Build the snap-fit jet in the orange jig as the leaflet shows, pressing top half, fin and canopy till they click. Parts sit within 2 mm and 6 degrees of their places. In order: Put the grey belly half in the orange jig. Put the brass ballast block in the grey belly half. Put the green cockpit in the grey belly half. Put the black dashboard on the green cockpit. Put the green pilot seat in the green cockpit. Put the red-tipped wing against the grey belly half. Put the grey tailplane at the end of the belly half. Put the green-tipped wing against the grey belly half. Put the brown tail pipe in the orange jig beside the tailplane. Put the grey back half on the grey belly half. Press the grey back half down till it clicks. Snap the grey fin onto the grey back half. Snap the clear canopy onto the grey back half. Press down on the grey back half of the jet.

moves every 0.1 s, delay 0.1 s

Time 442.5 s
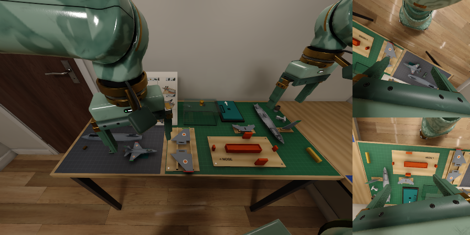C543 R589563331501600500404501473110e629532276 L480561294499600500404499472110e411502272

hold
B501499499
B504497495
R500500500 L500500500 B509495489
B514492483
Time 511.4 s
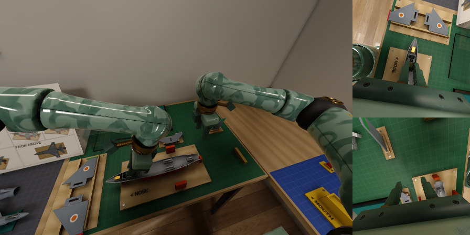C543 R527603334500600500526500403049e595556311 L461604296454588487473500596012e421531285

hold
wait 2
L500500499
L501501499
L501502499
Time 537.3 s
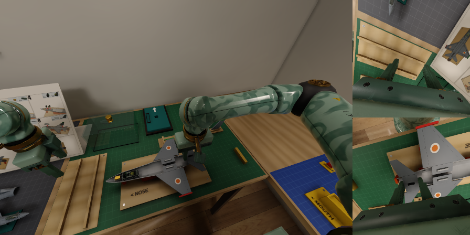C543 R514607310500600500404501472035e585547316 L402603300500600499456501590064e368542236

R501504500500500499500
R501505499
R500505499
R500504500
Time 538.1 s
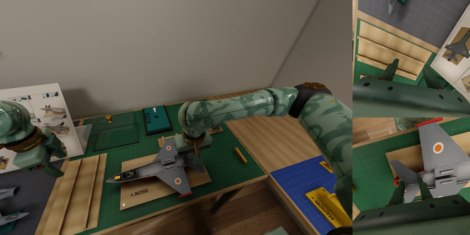C543 R514611310502600500404502472035e585548316 L402603300500600499456501590064e368542236

hold
R501500500500500500510
R501500500500500500506
hold
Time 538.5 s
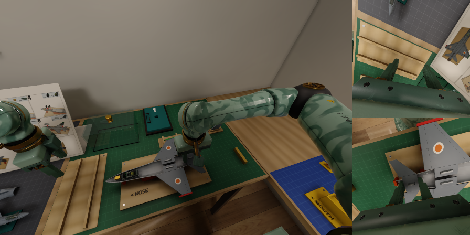C543 R514611310502600501404502472037e585549316 L402603300500600499456501590064e368542237

hold
R500498499
R500494499
R500488500500500500505
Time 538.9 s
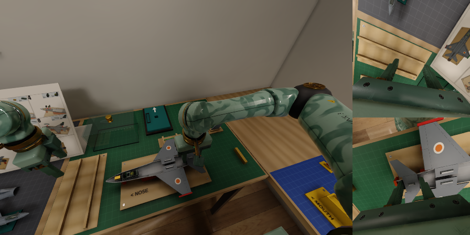C543 R514611310502600500404502472041e585549316 L402603300500600499456501590064e368542236

R501480503
R504475509501501500500
R509477524505503501500
R515483538509506502500
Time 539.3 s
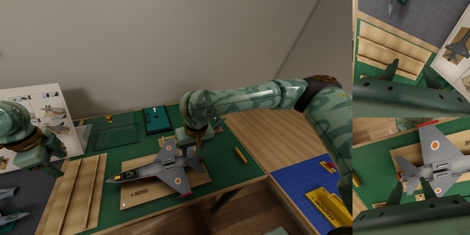C543 R515602312501600502404502473046e586543316 L402603300500600500456501590064e368542237

R519489548512508503500e523502490
R520493553514510503500
R521497555515510503500
R521498556515510502500
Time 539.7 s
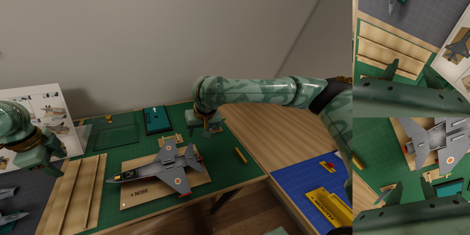C543 R523598333499598519401502486046e594543312 L402603300500600500456501590064e368542237

R522500556516510502500
R522501555516510501500
R523502555516510501500
R522502555516510500500
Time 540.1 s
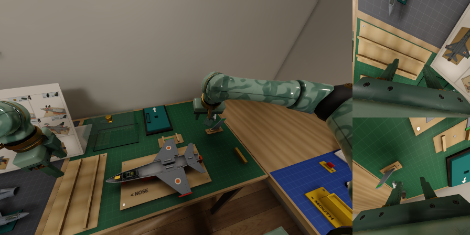C543 R532599356501592539400501500046e599546309 L402603300500600500456501590064e368542237

R522504554517510499500
R522506554517510499500
R522510553516510498500
R521513550515510498500
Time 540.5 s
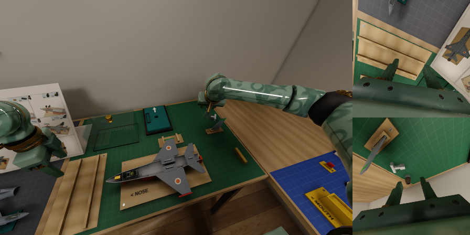C543 R543601381511579560401501517046e598551310 L402603300500600500456501590064e368542237

R517517540512507498500
R512519528509504499500
R506517515
R502512506502501500500
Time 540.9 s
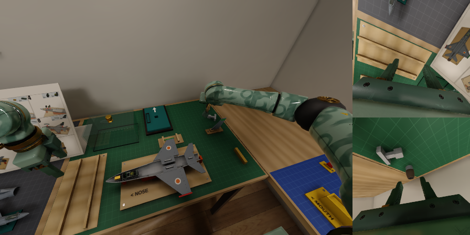C543 R549608394517571568403500524046e594556311 L402603300500600499456501590064e368542236

R500507501
R499502500
hold
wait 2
R500502501
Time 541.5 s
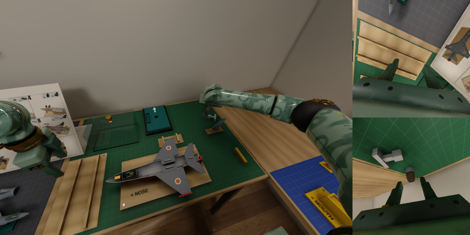C543 R549610395517571568403500525046e593557311 L402603300500600499456501590064e368542237

R501505503501500499500e497499502
R503510507
R503512511501500499500
R504513512
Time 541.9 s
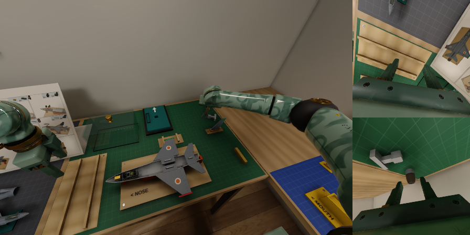C543 R549612396518570569403501525046e592557312 L402603300500600499456501590064e368542236

R503510510
R502507507
R501503503
R500501501
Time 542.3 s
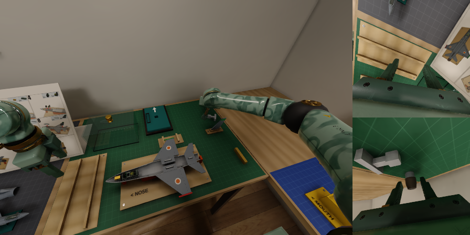C543 R550617401518570569403501525046e589560312 L402603300500600500456501590064e368542236

hold
hold
R500499499500500500477
hold
hold
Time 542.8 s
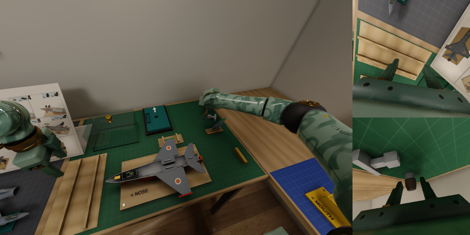C543 R550617401518570569403501525031e589560313 L402603300500600499456501590064e368542236

R501499500
hold
hold
hold
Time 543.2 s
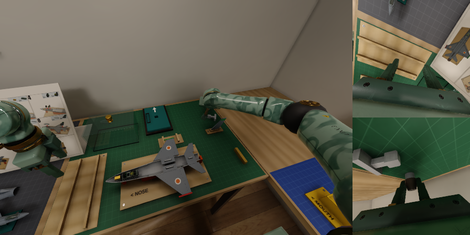C543 R550617401518570569403501525027e589560312 L402603300500600499456501590064e368542236

R500494499
R500488499
R500478500
R500469499
R499459493496503501500
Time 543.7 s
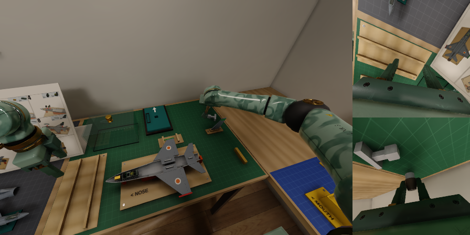C543 R550613401518570569403501525027e590558312 L402603300500600499456501590064e368542236

R498455485491506503500e503474503
R495458472484511505500
R492466460479515507500
R489475451476516510500
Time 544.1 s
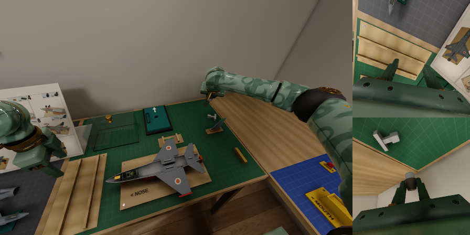C543 R549594393521581555406500535027e591547314 L402603300500600499456501590064e368542237

R488482447475517512500
R487487443475518513500
R486491442477517514500
R485494442478517516500
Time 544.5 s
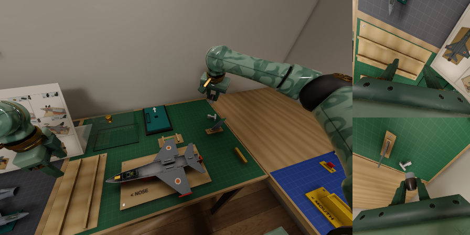C543 R544587371514597521418500557027e592539313 L402603300500600499456501590064e368542236

R484495442478518518500
R483496442479518519500
R483498442480518520500
R483501443482517521500
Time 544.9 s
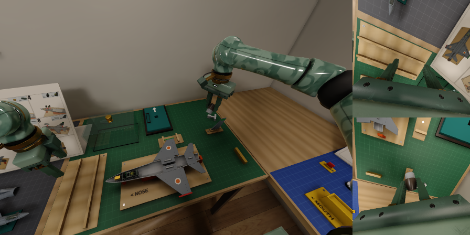C543 R538585350494600496432499573027e599538310 L402603300500600499456501590064e368542236

R482504445484517522500
R482508447485518523500
R483513451486518524500
R484522457488517523500
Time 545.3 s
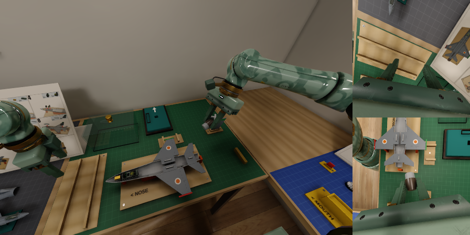C543 R530587328462590480452499588027e612543300 L402603300500600499456501590064e368542236

R487531465491515521500
R492535478495510515500
R496534489498506508500
R499526496499503503500
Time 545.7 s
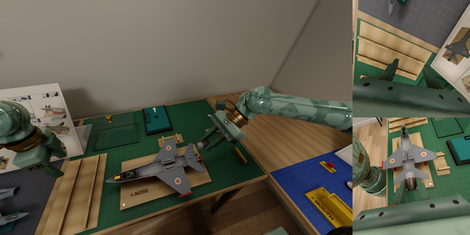C543 R524600313433572480471500596027e622551287 L402603300500600500456501590064e368542237

R500516499
R500507500
R500503499
hold
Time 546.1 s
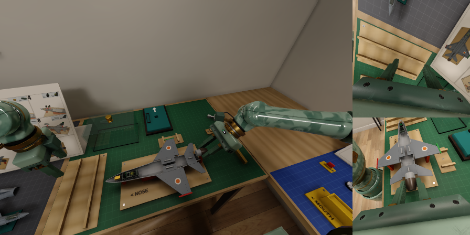C543 R524606313432571481473500596027e622552287 L402603300500600500456501590064e368542236

hold
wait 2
R500500499500499500500
R501502498
R501504498499499500500
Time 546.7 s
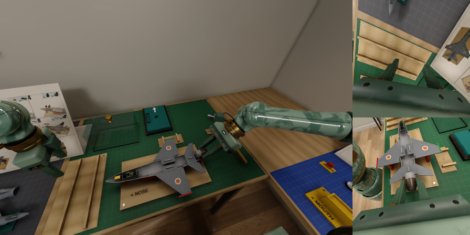C543 R524607312432571480472500596027e622552287 L402603300500600499456501590064e368542236

R501504499
R500504499
R500505499
R500505499
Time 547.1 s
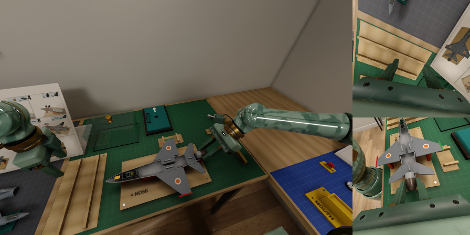C543 R524608312432571479472501596027e622553287 L402603300500600499456501590064e368542236

R500504500
R500504500
R499504500
R499503499
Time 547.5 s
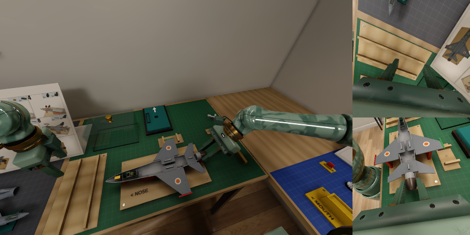C543 R524611312432571479472501596027e622553287 L402603300500600499456501590064e368542236

R499502499
R499501499
R499501499
hold
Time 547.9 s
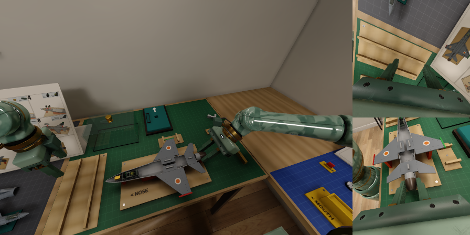C543 R524612312432571479472501596027e621554288 L402603300500600499456501590064e368542236

hold
R500500499500500500510
hold
hold
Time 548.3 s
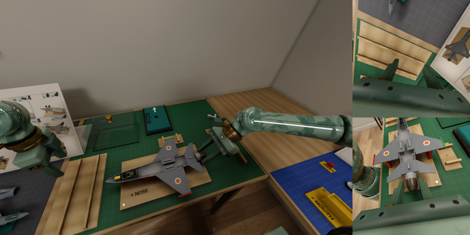C543 R524612312432571479472501596037e621554288 L402603300500600499456501590064e368542237

R500499500
R500498500 L498499499
R500494500 L492498497
R500489499 L484497494501501500500
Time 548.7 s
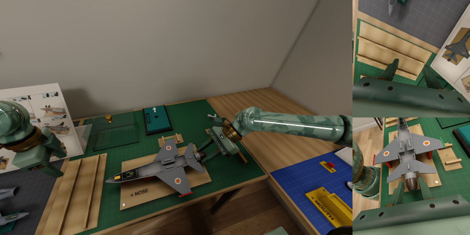C543 R524611312432571479472501596037e621554288 L402603300500600499456501590064e368542236

R500479499501499499500 L476496492
R501471499501496499487 L470496491500502501500
R505473499501487497500 L461495489500503501500
R509480500502477495500 L453494486500503500500
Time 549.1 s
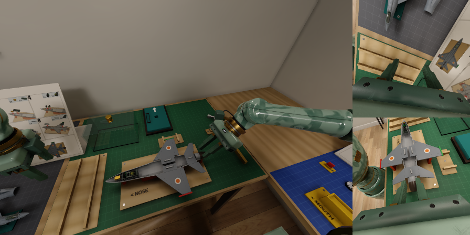C543 R524602312434572477468500595024e622552287 L391601297500600500458500591064e366542230

R512487500503471494500e483494522 L446494484500504500500
R513491500504469494500 L445495484500504501500
R515494501505469494500 L444496483500504501500
R515496501506469494500 L444498483500504501500
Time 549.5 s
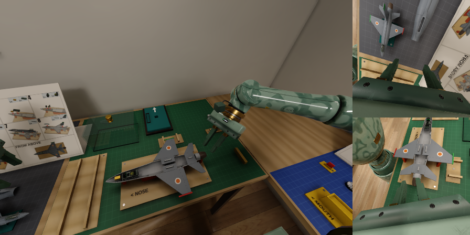C543 R529597312454578458433500574024e617549295 L369599290500600500463500593064e364542219

R516497502506469495500 L444501483500505501500
R516497503507468496500 L445505483500505501500
R516498504507469496500 L447510484500504501500
R517499505508469497500 L450516485500504501500
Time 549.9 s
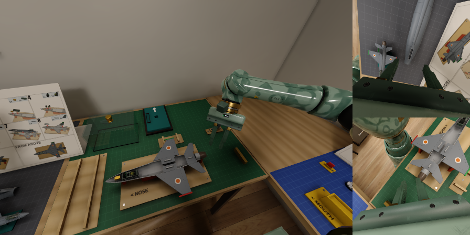C543 R536596313479585451408500538024e610547301 L346600283501600500469500595064e364543213

R517499506508470498500 L461522489500503501500
R516499506508470499500 L473525493500503501500
R516499506507469500500 L486522496
R515499507507469500500 L495516499
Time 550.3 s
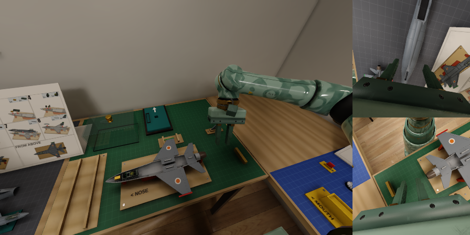C543 R543595316502590457400500495024e606545305 L331609279500600500474501596064e364545215

R514499508508470501500 L499508500
R514499509508470502500 L500503500
R513499509507470503500
R512499510506470504500
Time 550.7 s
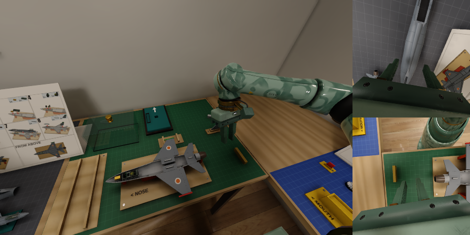C543 R549595319516594471412500453024e606545305 L330613279500600500474500596064e364547216

R511499511506470505500
R510499511506470505500
R508499512505469506500
R506499513504470506500
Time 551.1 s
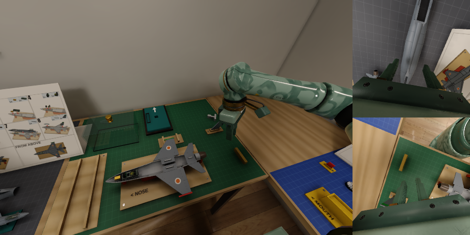C543 R553595324518597487440500420024e608547303 L330613279500600500474500596064e364547216

R505499513503470507500
R504499513503469507500
R502500514502469508500
R500500514501470508500
